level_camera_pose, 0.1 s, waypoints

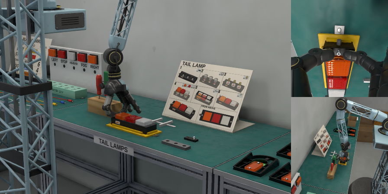R -133 623 2191, 7 100 -6, 69 0 72, 16, tips 0 -23 158, 30 111 168, 0 17 161, -30 111 168. Camera 669, 0 24 97, 100 0 0
R467656798507600494569500572016t500500500i500500500m500500500r500500500

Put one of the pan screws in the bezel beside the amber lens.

R469651798507600494569500572016t500499500i500501500r500501500
